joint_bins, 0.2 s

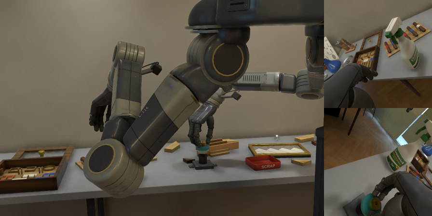R joints 45 63 -83 74 94 -70 -63, 509 -142 94, 0 -1 -100, 9 100 -1, 28, tips 15 25 125, 24 68 126, 6 68 126, -10 41 64, -21 39 58. L joints 68 50 -64 125 42 -99 28, 428 259 225, 0 0 -100, -100 0 0, 96, tips 15 12 123, 21 -106 124, 4 -106 125, -13 -107 122, -28 -104 102. Torso joints 564. Base. Camera -469 762 487, 79 -58 -20, -60 -80 -3

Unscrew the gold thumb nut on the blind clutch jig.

150 117 119 166 78 159 220 74 128 128 128 128 128 128 128 128 128 128 128 129 128 128 128 128 128 128 128 128 128 128 255 128 128 128 128 128 128 128 128 128 128 128 128 128 128 128 128 128 128 128
